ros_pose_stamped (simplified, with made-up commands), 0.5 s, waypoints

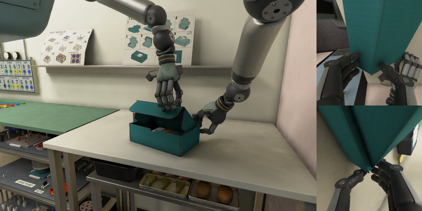R 653 -185 56, 20 64 -74, 22 71 67, 5, tips 0 -13 145, 23 11 146, 0 11 146, -23 11 147. L 502 -146 175, -8 -24 -97, 100 -1 -8, 46, tips 0 33 145, 23 -31 147, 0 -31 147, -23 -31 147. Base. Camera -60 -472 315, 80 56 -21, 57 -82 0
right_pose: {position: {x: 0.6530, y: -0.1850, z: 0.0557}, orientation: {x: 0.138, y: 0.923, z: 0.356, w: 0.053}}
right_gripper: {position: 0.0055}
right_thumb: {thumb_x: 0.0000, thumb_y: -0.0126, thumb_z: 0.1453}
right_index: {index_x: 0.0230, index_y: 0.0109, index_z: 0.1465}
right_middle: {middle_x: 0.0000, middle_y: 0.0106, middle_z: 0.1465}
right_ring: {ring_x: -0.0230, ring_y: 0.0106, ring_z: 0.1466}
left_pose: {position: {x: 0.5020, y: -0.1462, z: 0.1754}, orientation: {x: 0.700, y: 0.703, z: -0.115, w: 0.056}}
left_gripper: {position: 0.0458}
left_thumb: {thumb_x: 0.0000, thumb_y: 0.0327, thumb_z: 0.1450}
left_index: {index_x: 0.0230, index_y: -0.0311, index_z: 0.1465}
left_middle: {middle_x: 0.0000, middle_y: -0.0307, middle_z: 0.1467}
left_ring: {ring_x: -0.0230, ring_y: -0.0312, ring_z: 0.1466}
base: {forward: 0.0000, left: 0.0000, turn_left: 0.000}

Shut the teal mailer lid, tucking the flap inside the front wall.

right_pose: {position: {x: 0.6528, y: -0.1851, z: 0.0558}, orientation: {x: 0.138, y: 0.923, z: 0.356, w: 0.053}}
right_gripper: {position: 0.0056}
right_thumb: {thumb_x: 0.0000, thumb_y: -0.0125, thumb_z: 0.1454}
right_index: {index_x: 0.0230, index_y: 0.0113, index_z: 0.1466}
right_middle: {middle_x: 0.0000, middle_y: 0.0109, middle_z: 0.1465}
right_ring: {ring_x: -0.0230, ring_y: 0.0109, ring_z: 0.1462}
left_pose: {position: {x: 0.5006, y: -0.1463, z: 0.1621}, orientation: {x: 0.708, y: 0.693, z: -0.040, w: 0.131}}
left_gripper: {position: 0.0457}
left_thumb: {thumb_x: 0.0000, thumb_y: 0.0326, thumb_z: 0.1450}
left_index: {index_x: 0.0230, index_y: -0.0303, index_z: 0.1461}
left_middle: {middle_x: 0.0000, middle_y: -0.0309, middle_z: 0.1466}
left_ring: {ring_x: -0.0230, ring_y: -0.0322, ring_z: 0.1466}
base: {forward: 0.0000, left: 0.0001, turn_left: 0.000}
